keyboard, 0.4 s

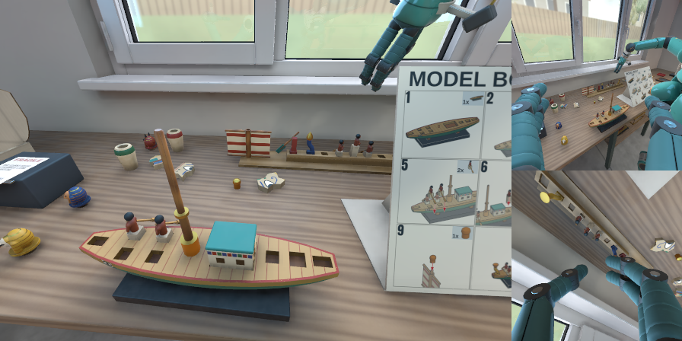R 236 54 414, -6 91 41, -76 23 -61, 23, tips 0 -21 145, 12 20 147, -12 20 146. L -391 -142 -50, 63 11 77, 77 0 -64, 126, tips 0 75 145, 12 -74 147, -12 -74 147. Base. Head -20 33. Camera 291, 0 55 84, 100 0 0

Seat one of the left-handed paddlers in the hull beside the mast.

R> a1 f63 w44 k12 q25 l6
